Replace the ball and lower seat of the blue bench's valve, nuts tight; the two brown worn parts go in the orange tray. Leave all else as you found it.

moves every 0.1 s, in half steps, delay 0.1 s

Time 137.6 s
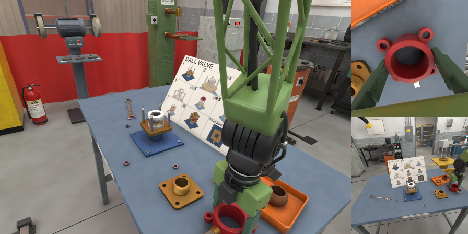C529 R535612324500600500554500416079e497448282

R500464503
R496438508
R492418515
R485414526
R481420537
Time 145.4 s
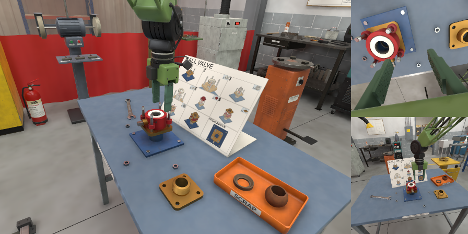C529 R492575392500600500554500416065e459445301

R534514404
R531524406
R531532409
R529540413500502500500
R527550420
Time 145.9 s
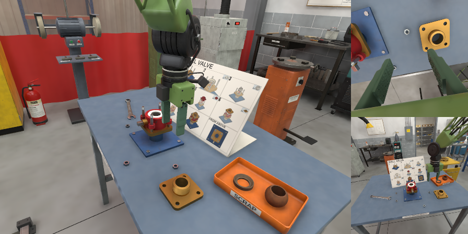C529 R502581367500600500554500416065e465438290

R523556431
R519560445
R514564460
R509558474
R505546488
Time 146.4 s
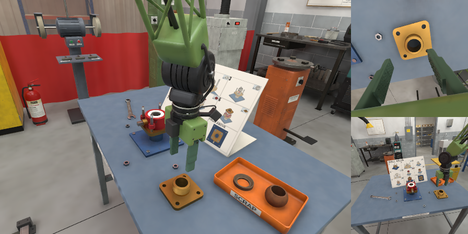C529 R507596352500600501553501415065e473442291

R502526496
R499510498
hold
hold
hold
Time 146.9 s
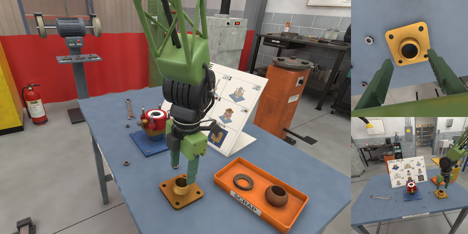C529 R507601351500600500553500415065e474444293

R500514500
R501528502
R501544502
R500548500
R500544500
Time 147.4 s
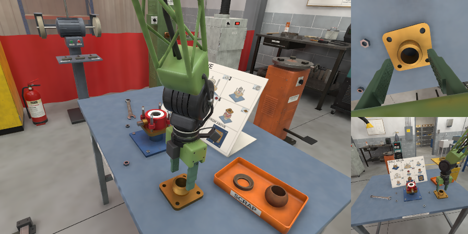C529 R507609351500600500553500415065e476448297

R500534500
R500522500
R500516500
hold
hold
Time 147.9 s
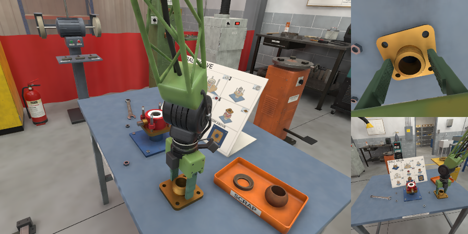C529 R507615351500600500553500415065e478452301

R500500500500500500475
hold
hold
hold
hold
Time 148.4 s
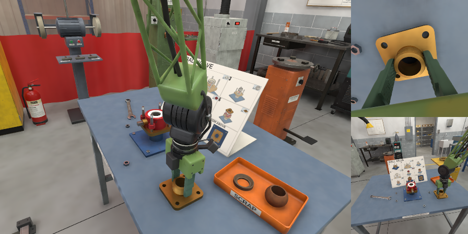C529 R508616351500600500553500415050e478452301

hold
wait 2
R500482500
R500464503
R498440507
R494422515
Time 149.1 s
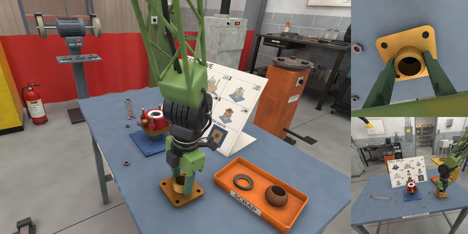C529 R507611351500600500553500415049e476449298

R489416527
R486422540
R484430553
R482434559
R475438570
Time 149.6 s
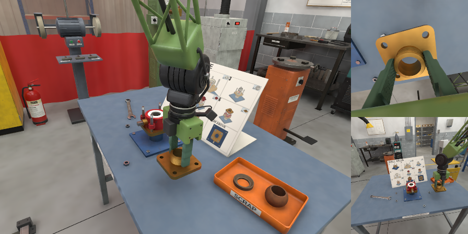C529 R504592361500600500553500415049e468442294

R473444580
R471450587
R471456590
R469464594
R467470595
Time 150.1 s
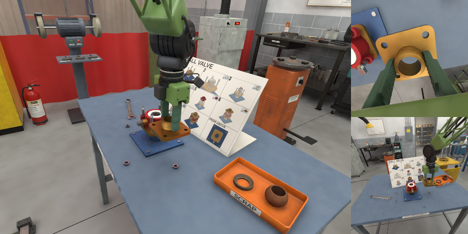C529 R497580381500600500553500415049e462443299

R467478598
R467482595
R471488587
R477492572
R483504551
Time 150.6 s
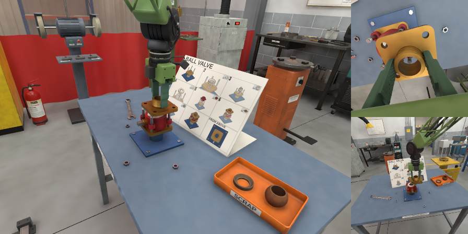C529 R487575408500600500553500415049e456455314

R490514532
R494516515
R498510504
R499502498
hold
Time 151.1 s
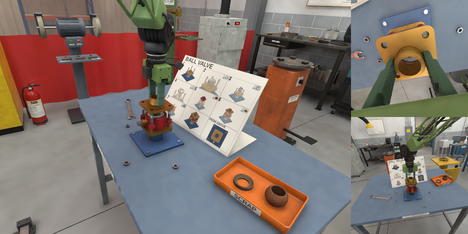C529 R485579414500600500553500415049e455459318

hold
hold
R500498500
R499502498500502500500
R499504498
R499504498
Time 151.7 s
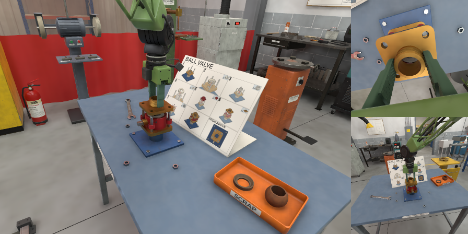C529 R485581414500600500553500415049e455459318

R500504500
R500506500
R502506499
R502504499
R500504500
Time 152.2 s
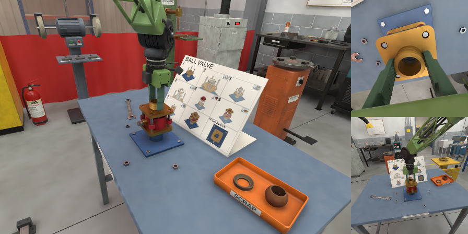C529 R485584414500600500553500415049e456460319

R499504498
R499506498
R499504498
R500502500
hold
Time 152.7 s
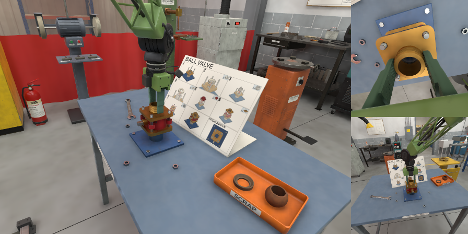C529 R485586414500600500553500415049e456461320

hold
hold
R500494500
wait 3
R500500500500500500515
hold
hold
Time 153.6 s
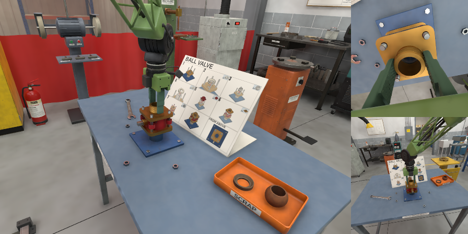C529 R485586414500600500553500415057e456461320

hold
hold
hold
R499494498
R499482498
R500462500
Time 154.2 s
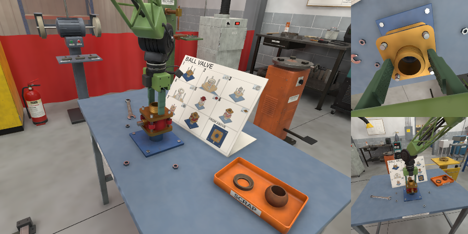C529 R485585414500600500553500415065e456460319

R500440500
R498430494500500500460
R487438482
R479458465
R466482447500502500500
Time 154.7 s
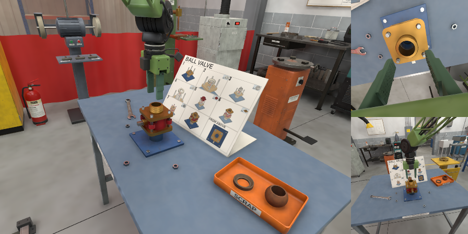C529 R482570410500600500553500415043e453452312

R459502432500504500500
R452520423498504501500
R450534422498504501500
R453548425
R458560431500502500500
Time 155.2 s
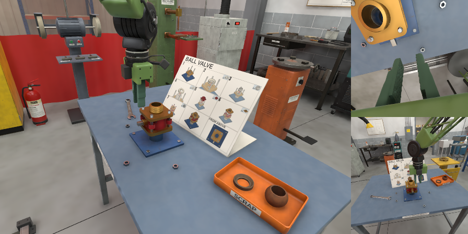C529 R471576390500600501550500413025e447442302

R464572441500504500500
R470580452
R478586464
R486586477
R493584488
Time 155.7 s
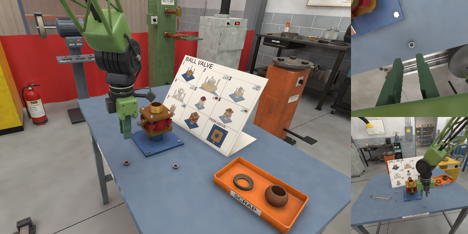C529 R464597378500600501548501413025e446445306

R495576494
R499554498
R500532500
R500514500
hold
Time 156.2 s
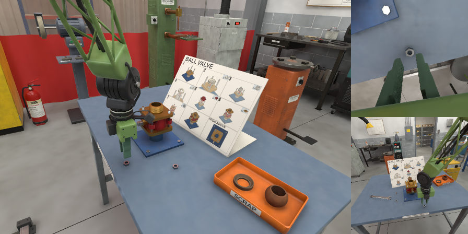C529 R463610378500600500548500413025e447452313

hold
hold
R502514499
R502530499
R501540502
R501538502
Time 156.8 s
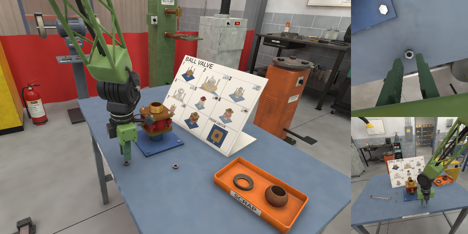C529 R463615377500600500548500413025e448455316

R500530500
R500522500
hold
R500502500
R500500500500500500488
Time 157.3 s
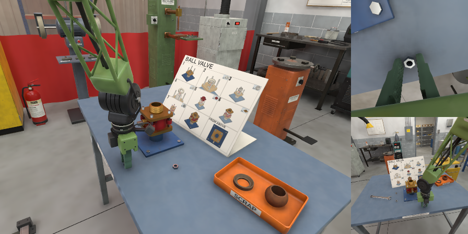C529 R463620378500600500548500413025e449458319

hold
hold
hold
hold
hold
R500482500
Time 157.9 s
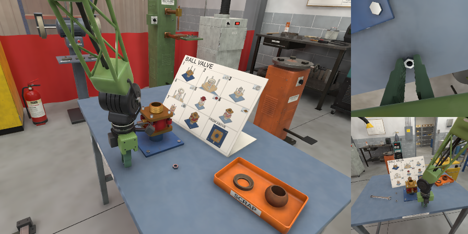C529 R463620378500600500548500413016e449458319

R500462500
R502432506
R503414513
R505406522
R507410530
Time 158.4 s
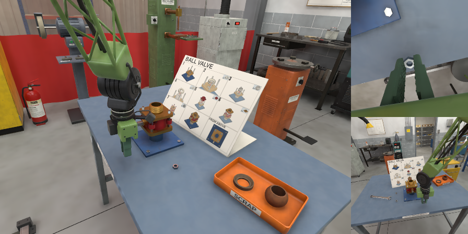C529 R464605379500600501548501413016e446449310

R512418542497498500500
R514422551498496501500
R516430562500496500500
R518438571500496500500
R521452581500496500500
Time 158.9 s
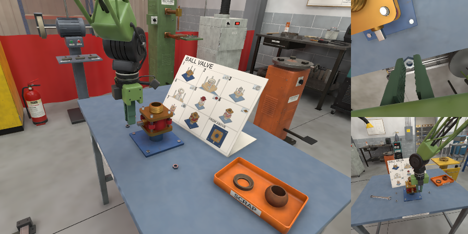C529 R467584393500600500551500414016e446446308

R524466584500496500500
R522480583502496499500
R520494577502496499500
R515506555
R508516532500498500500
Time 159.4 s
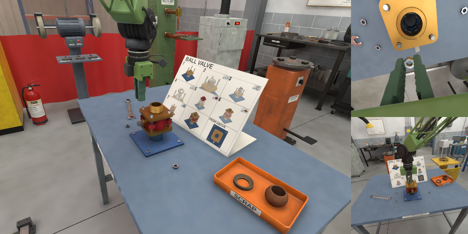C529 R472577414500600499554499416016e448456318

R503526513
R501534504
R500530500
R500520500
R500510500
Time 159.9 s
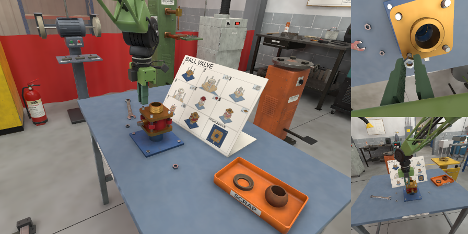C529 R473584417500600499554499416016e449460321

R500504500
hold
hold
R500502500
R500506500
R500508500
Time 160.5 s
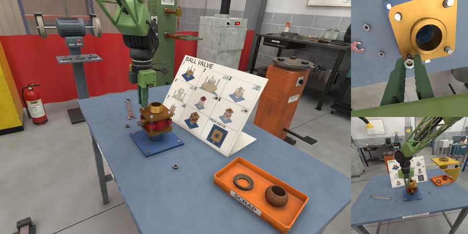C529 R473585417500600499554500416016e449461321

R499508498
R499506498
R500508500
hold
hold
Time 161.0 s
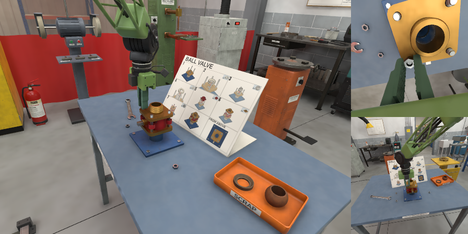C529 R473587416500600499554500416016e449462322

hold
R500500500500534500500
R500502500500568500500
R500502500500582500500
R500502500502582499500
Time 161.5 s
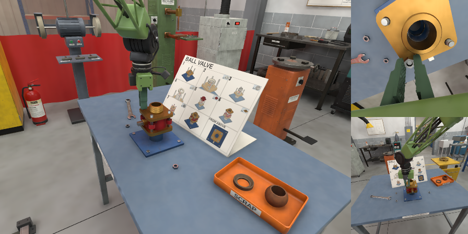C529 R473587416500600499517499402016e449462322

R500502500502580499500
R500502500500556500500
hold
hold
hold
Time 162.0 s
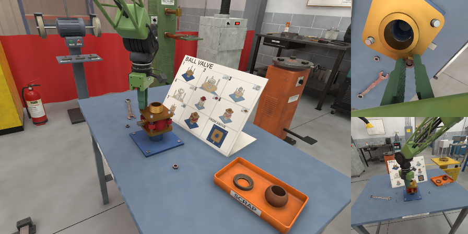C529 R473587416500600500478500403016e449461322

R500500500500500500510
R500500500500500500505
hold
hold
R503500497
R515500490
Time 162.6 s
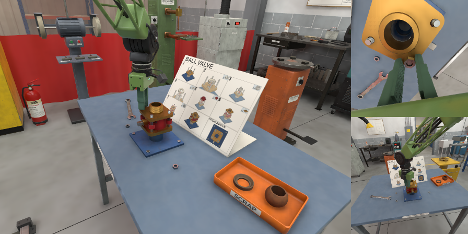C529 R473587416500600500477500403021e449461322

R522500489
R518500503
R499502514
R464502522
R444502518
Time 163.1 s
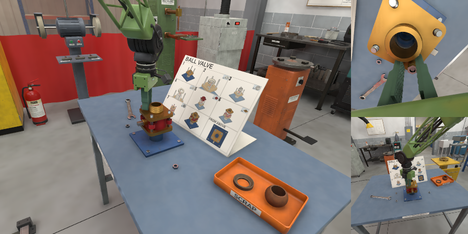C529 R475587416500600499477499403023e450462323

R459502503
R494502487
R536500478
R554498486
R541500499
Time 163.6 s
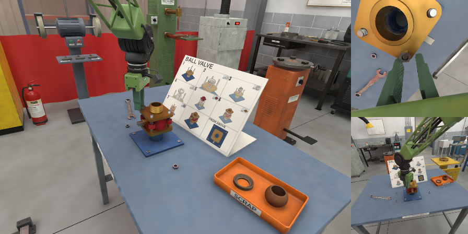C529 R472588416500600500478500402022e450461322

R506500513
R463500521
R445500515
R459502503
R493502488
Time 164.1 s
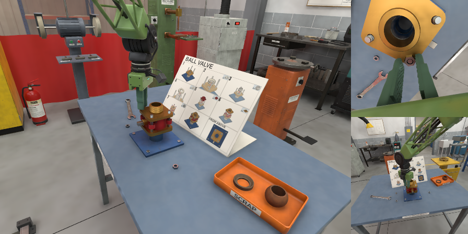C529 R469588418500600499478499403021e446462323

R536500478
R554500486
R543500498
R506500513
R464500522
